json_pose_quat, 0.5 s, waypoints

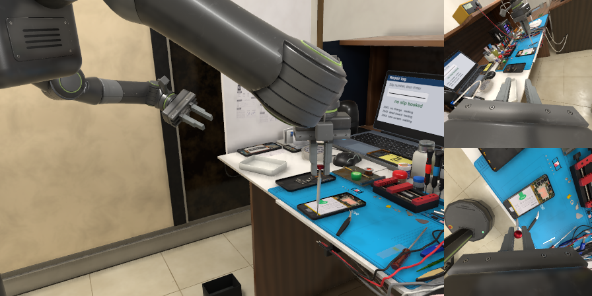R 366 -530 122, -1 0 -100, 27 -96 0, 15. L 563 -173 169, -18 -91 -37, -77 37 -53, 30. Camera -392 -607 428, 88 35 -31, 35 -93 -7
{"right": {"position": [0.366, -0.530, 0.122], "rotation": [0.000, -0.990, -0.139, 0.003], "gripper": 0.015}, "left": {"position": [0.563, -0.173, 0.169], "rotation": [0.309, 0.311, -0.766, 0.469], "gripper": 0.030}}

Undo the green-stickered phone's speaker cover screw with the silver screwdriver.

{"right": {"position": [0.366, -0.532, 0.118], "rotation": [0.000, -0.990, -0.141, 0.003], "gripper": 0.000}, "left": {"rotation": [0.309, 0.312, -0.766, 0.470]}}
